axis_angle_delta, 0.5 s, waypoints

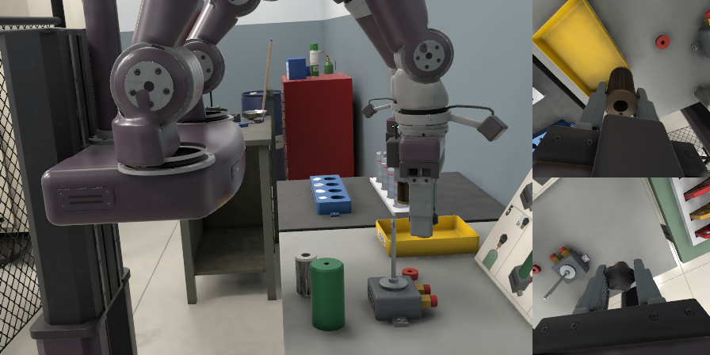R 406 -199 234, 1 0 -100, -34 -94 -1, 37. L 483 244 188, -1 -1 -100, -67 -74 1, 41. Base. Camera 217 -947 496, -3 97 -24, 100 1 -6

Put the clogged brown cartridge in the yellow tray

right position: 0.0 0.0 0.0; gripper: 2.6
left position: 1.6 5.1 -10.0; rotation: 0.10 -0.05 -0.99 2.8; gripper: 3.1
base: 0.0 0.0 0.0
